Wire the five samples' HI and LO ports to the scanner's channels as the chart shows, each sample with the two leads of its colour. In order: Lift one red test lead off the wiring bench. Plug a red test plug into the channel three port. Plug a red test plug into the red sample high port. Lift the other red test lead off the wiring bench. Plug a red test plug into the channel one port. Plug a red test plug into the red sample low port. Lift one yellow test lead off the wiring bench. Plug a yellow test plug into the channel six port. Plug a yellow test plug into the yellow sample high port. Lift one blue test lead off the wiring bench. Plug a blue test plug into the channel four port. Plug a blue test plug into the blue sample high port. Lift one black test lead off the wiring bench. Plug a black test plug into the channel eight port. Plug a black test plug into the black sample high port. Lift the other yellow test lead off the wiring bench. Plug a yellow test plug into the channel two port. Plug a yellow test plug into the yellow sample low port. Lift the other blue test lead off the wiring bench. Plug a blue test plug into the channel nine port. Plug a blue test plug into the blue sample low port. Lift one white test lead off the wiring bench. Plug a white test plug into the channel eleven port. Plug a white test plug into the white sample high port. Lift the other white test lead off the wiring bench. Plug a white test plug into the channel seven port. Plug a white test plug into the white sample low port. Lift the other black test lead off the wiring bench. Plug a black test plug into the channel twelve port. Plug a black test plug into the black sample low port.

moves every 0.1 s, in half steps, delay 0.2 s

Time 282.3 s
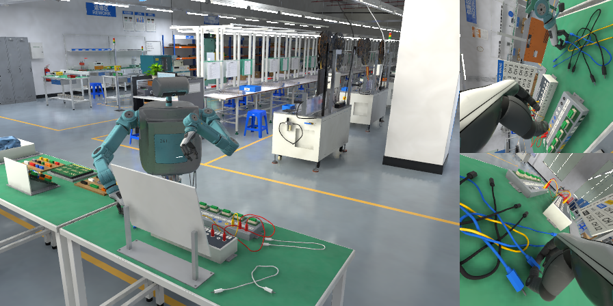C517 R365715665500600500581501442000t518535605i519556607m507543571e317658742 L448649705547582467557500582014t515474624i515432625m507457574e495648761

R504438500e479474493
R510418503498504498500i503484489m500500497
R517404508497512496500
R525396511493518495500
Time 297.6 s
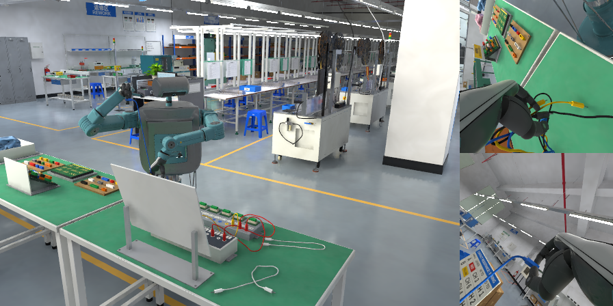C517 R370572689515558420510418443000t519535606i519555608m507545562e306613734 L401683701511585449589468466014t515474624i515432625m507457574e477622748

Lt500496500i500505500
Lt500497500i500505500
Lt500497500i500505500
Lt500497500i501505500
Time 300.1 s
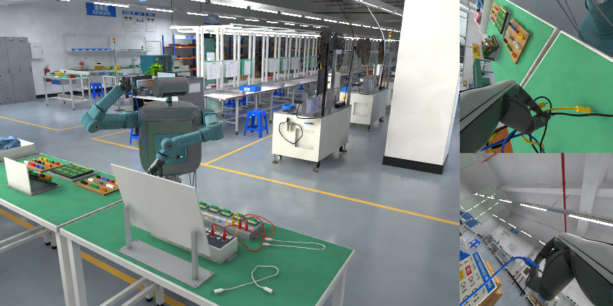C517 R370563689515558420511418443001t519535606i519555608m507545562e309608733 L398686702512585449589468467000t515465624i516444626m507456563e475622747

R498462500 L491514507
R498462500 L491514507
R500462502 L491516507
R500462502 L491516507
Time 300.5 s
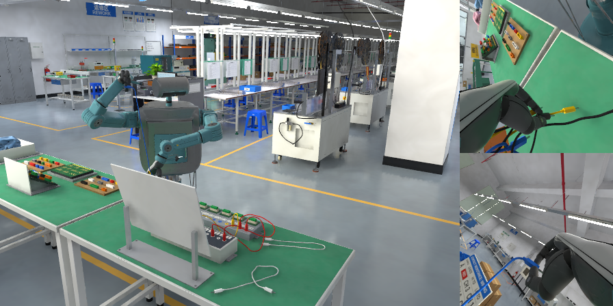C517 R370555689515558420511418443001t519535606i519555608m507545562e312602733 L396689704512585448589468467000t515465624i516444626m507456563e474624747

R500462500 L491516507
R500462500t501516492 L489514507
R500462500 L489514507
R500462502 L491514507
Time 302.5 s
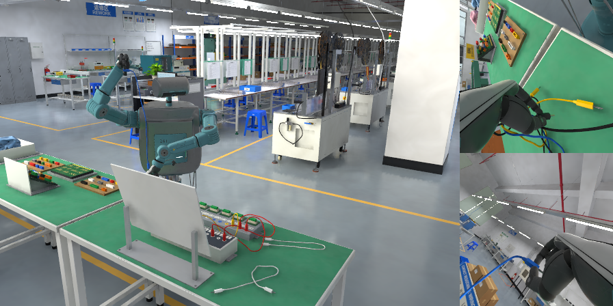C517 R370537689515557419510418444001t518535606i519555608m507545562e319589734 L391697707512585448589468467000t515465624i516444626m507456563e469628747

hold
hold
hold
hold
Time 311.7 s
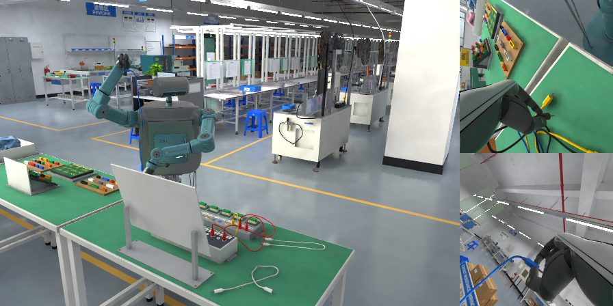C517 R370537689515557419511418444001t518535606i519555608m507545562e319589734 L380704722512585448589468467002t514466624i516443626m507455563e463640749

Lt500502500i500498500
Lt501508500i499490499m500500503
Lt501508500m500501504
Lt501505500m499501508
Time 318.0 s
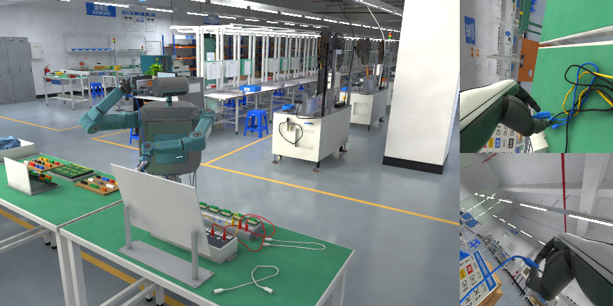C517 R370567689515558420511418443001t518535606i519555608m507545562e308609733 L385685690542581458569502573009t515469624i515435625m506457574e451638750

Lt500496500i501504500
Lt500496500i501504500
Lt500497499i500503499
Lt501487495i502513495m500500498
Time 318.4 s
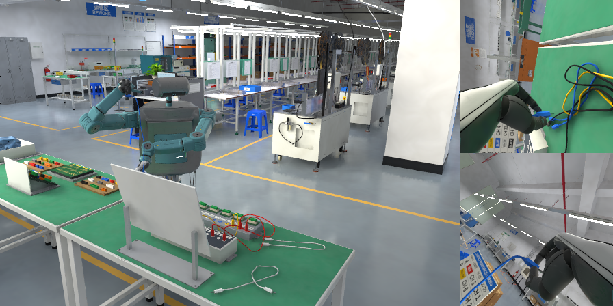C517 R370567689515558420511418443001t518535606i519555608m507545562e308609733 L385685690542581458569502572002t515465624i516439625m506457574e451638750

Lt502478491i503521491m500500497
Lt503476490i504523490m500500497
Lt503476490m500500497
Lm500500497
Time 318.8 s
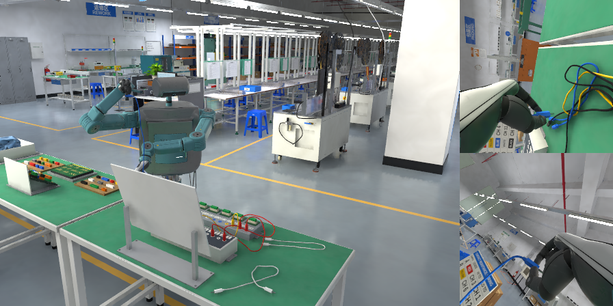C517 R370567689515558420511418443001t518535606i519555608m507545562e308609733 L385685690542581458569502572000t515463624i516441625m506457572e451638750

Lm500500497
Lm500500497
hold
Rt501516491i504483486 Lm500500497
hold
Lm500500497
L500498500
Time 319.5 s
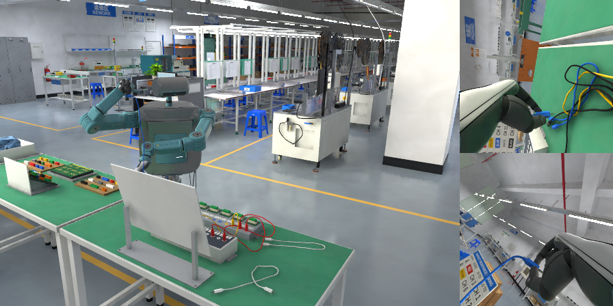C517 R370567689515558420511418443001t518535606i519555608m507545562e308609733 L385685690542581458569502572000t515462624i516442625m507456566e451638750

R509498495506500497500 L510476503
R520498486513500494500 L524448505m500499499
R541498477517500494500 L551438510500494502500
R558500471517502494500 L579442516500490502500
R570498470515502494500 L598452520500488500500e589476497
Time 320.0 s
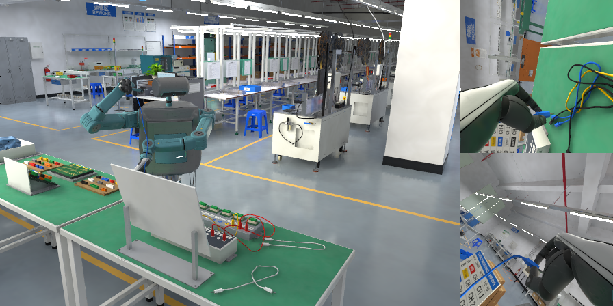C517 R372567688516561422509421440001t518535606i519555608m507545562e310608732 L387680690542581458569502572000t515462624i516442625m507456564e453636749

R574500473515500494500 L606464523502488500500e594478503
R573500479513500494500 L608472523502490500500
R573502483513500494500 L608476523502490500500
R574502489513500495500 L610478523500490498500
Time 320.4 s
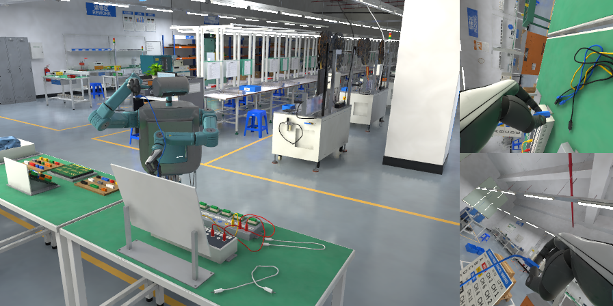C517 R386567682519569430505428431001t518535606i519555608m507545562e324603728 L406670695543581461563503577000t515462624i516442625m507455563e471631748

R575504495513502495500 L610482523500490498500e593488531
R574506503513502494500 L610484523500490500500e594486540
R575508509513500494500e556476505 L610484523502490500500
R572508517515500494500e543464513 L610484523502490500500
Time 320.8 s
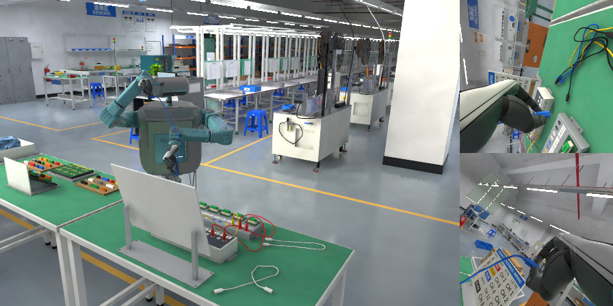C517 R402568680521575437502435424001t518535606i519555608m507545562e339599727 L428665700546581464558503581000t515462624i516442625m507455563e492630753

R567510526517500492500e532458516 L610484525500490500500
R558512533519500490500e526458517 L610486523500490500500
R550512538521502491500e522460519 L606486523502488500500
R533512530519502492500e516472514 L588490519502486500500
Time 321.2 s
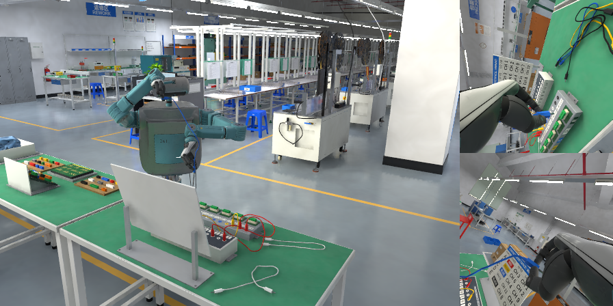C517 R417570684525580446499444417001t518535606i519555608m507545562e349592729 L452662705547582467553504585000t515462624i516442625m507455563e511627765

R516506516515500494500e509482509 L563492514500486500500
R503502506e502490504 L534496506500490500500
R500500502504500498500e498492504
Re498496502
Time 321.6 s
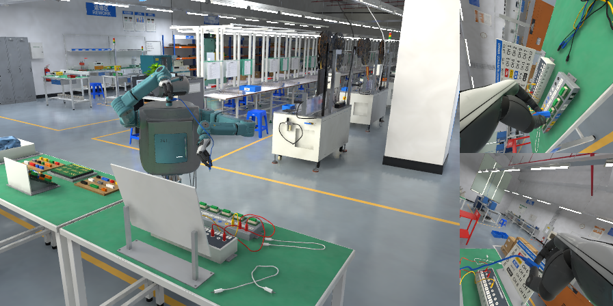C517 R425572690528585455495455411001t518535606i519555608m507545562e353586732 L469660709549582471546504589000t515462624i516442625m507455563e522625777

L500500500
hold
hold
hold
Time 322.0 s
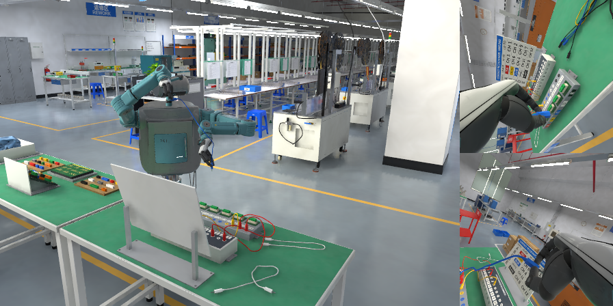C517 R425572691529586458495458410001t518535606i519555608m507545562e353585732 L472659710550582473543504590000t515462624i516442625m507455563e523625778

B501503498
B503509493
B505517486
B508524480
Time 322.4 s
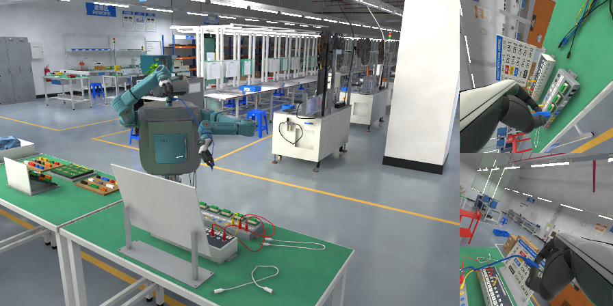C517 R425572691529586458495458410001t518535606i519555608m507545562e353585732 L472659709550582473543503590000t515462624i516442625m507455563e523625778

B510531474
B512537469
B514542464
B517548460
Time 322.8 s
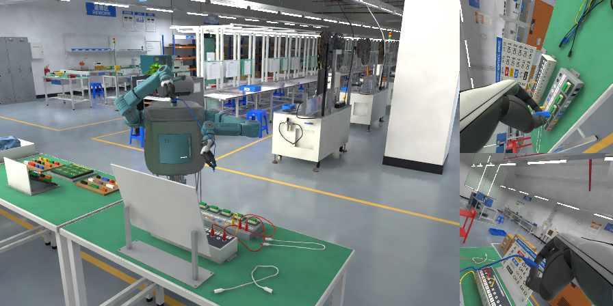C517 R427572688527586456489458410001t518535606i519555608m507545562e358585734 L475659704549582470548503587000t515462624i516442625m507455563e530625769

B518553455
B520557452
B521560449
B523563446
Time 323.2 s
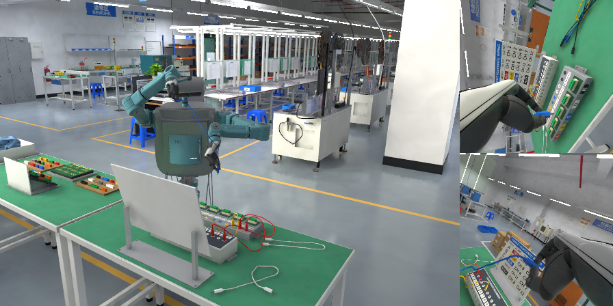C517 R431572682521586453479458412001t518535606i519555608m507545562e368585736 L481659692545582464559503581000t515462624i516442625m507455563e544625750

B523565444
B524566444
B524566444
B524566444
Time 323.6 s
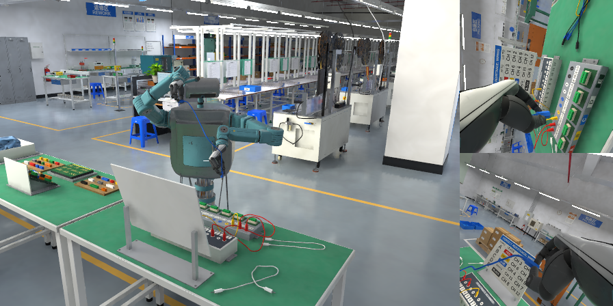C517 R436572673513586450464458417001t518535606i519555608m507545562e382585736 L486659675538582457571503570000t515462624i516442625m507455563e558625722

B523565445
B522563446
B521560449
B520556452
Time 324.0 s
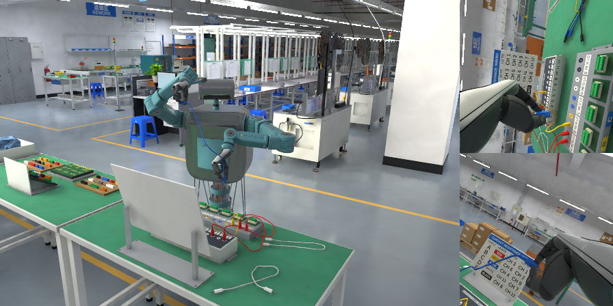C517 R439572664506586449452458423001t518535606i519555608m507545562e397585735 L489659658531582452581503559000t515462624i516442625m507455563e567625690

B518552456
B516547460
B514542464
B512536469
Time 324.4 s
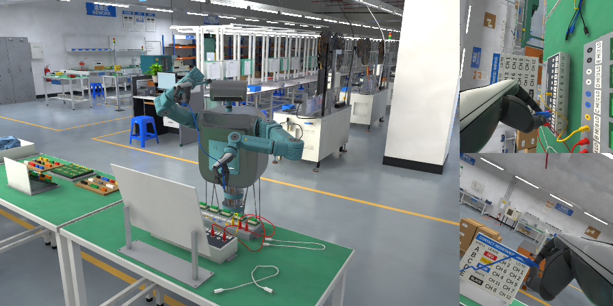C517 R440573653497586449440458432001t518535606i519555608m507545562e409585731 L489659639523582448590503544000t515462624i516442625m507455563e571625662

B510530474
R498500502 B508523480
B505516487
B503509493
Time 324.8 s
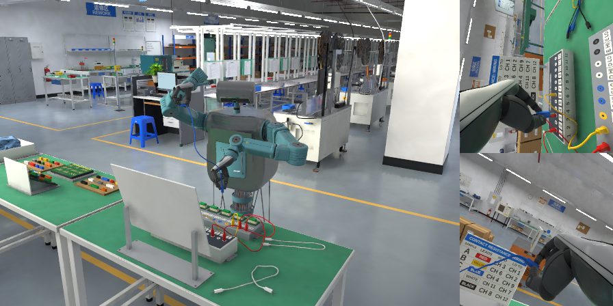C517 R440573647492586449434458438001t518535606i519555608m507545562e417585728 L487659629517582446594503535000t515462624i516442625m507455563e571625643

hold
hold
hold
hold
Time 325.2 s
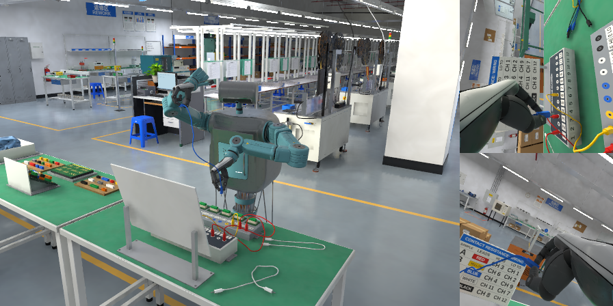C517 R440573646491586450432458440001t518535606i519555608m507545562e419585727 L486659626516582445594503533000t515462624i516442625m507455563e571625638

hold
hold
hold
R500496500 L500496500
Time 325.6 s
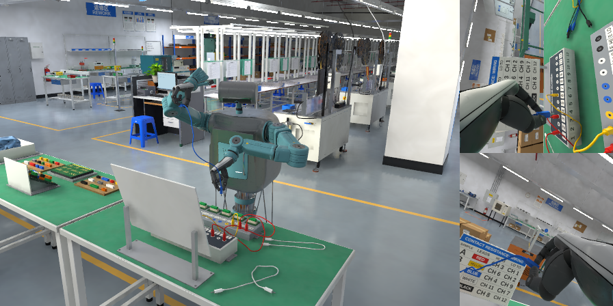C517 R440573646491586450432458440001t518535606i519555608m507545562e419585727 L486659626516582445594503533000t515462624i516442625m507455563e571625638

R502484502e509502489 L500484500t504476490e499510506
R503466504e516498482 L500466502e499510512
R503452504e522486485 L502452502e498500516
R502444502e526476487 L502444502498500500500e496490516
R500444500e528472489 L500444500e494484515
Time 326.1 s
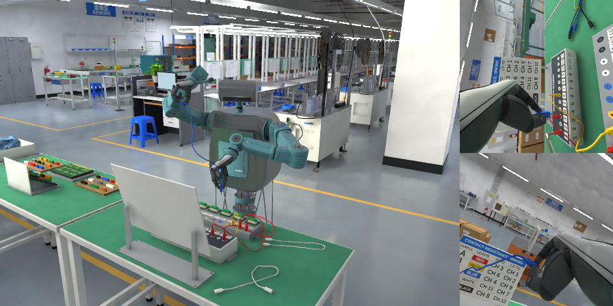C517 R440570646491586450432458440001t518535606i519555608m507545562e421585725 L486657626516582445594503533000t516462624i516442625m507455563e571626639

R498448498e523470493 L498450500e494480513
R498458498e519474494 L500458498e496480514
R500462498e517478494 L500462500e496484514
R498466498e517482492 L500466500e496488516
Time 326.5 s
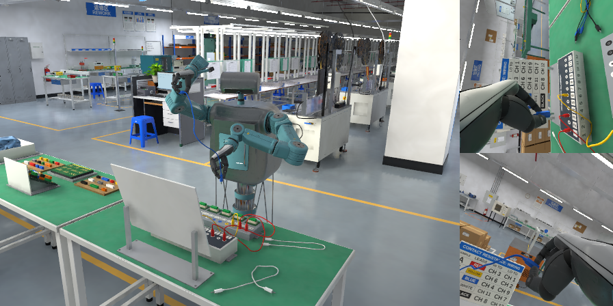C517 R440557647491586450432458440001t518535606i519555608m507545562e426578723 L486644626516582445594504533000t516462624i516441625m507455563e570622642

R498476496e517492490 L500476498e496496518
R498492496e513506490 L498492498e496508514
Re509508493 L498500500500500500500
Re502504498 L500502500e498506500
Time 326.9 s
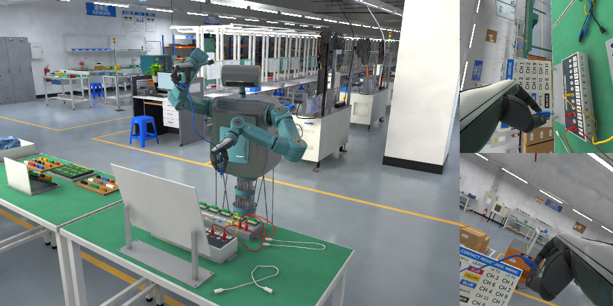C517 R440550646491586450432458440001t518535606i519555608m507545562e430575721 L486637626516582445594504533000t516462624i516441625m507455563e569620646

hold
hold
hold
hold
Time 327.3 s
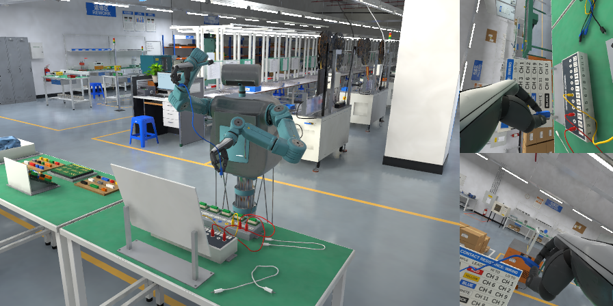C517 R440550645491586450432458440001t518535606i519555608m507545562e431576720 L486637626516582445594503533000t516462624i516441625m507455563e568621646

hold
hold
R497508492503500490500e498496504 L490520481
R491522479508500481500e498490504 L477544459
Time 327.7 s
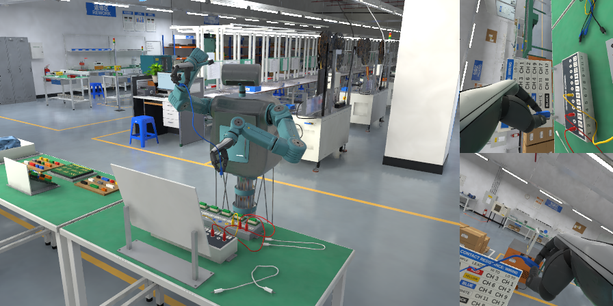C517 R440550646491586450432458440001t518535606i519555608m507545562e431576720 L486637626516582445594504533000t516462624i516441625m507455563e568621646

R481546459511502475500e493492505 L467566442
R476568447512502471500e485500510 L466572435
R474586446510500471500e479512508 L466580433
R476592451509500475500e481516504 L466582435
